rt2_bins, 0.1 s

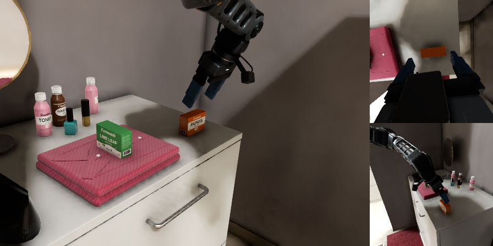R 880 -194 892, 43 3 -90, 4 -100 -1, 94. Camera 434 451 1139, 56 -74 -38, -78 -63 6

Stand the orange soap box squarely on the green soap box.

0 128 128 128 128 128 127 1
